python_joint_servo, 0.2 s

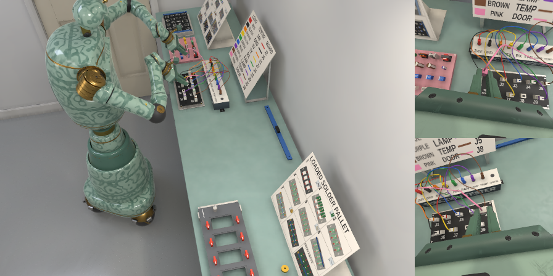R joints 58 11 -71 114 63 -136 125, 479 -3 158, 69 -1 -73, 0 -100 1, 15. L joints 88 60 -95 125 66 -84 94, 512 251 167, 62 2 -78, -8 -99 -9, 11. Torso joints 342. Base. Camera 373 -1626 1448, 8 68 -73, 98 -17 -5
right.servo_j([1.018, 0.190, -1.244, 1.993, 1.091, -2.373, 2.187])
right.gripper.move(0.015)
left.servo_j([1.537, 1.041, -1.654, 2.188, 1.144, -1.469, 1.638])
left.gripper.move(0.011)
torso.move(0.342)
base.move(0.000, 0.000, 0.000)

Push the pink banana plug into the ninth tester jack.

right.servo_j([1.019, 0.037, -1.303, 1.864, 1.051, -2.385, 2.239])
right.gripper.move(0.000)
left.servo_j([1.500, 1.171, -1.638, 2.196, 1.027, -1.328, 1.605])
left.gripper.move(0.000)
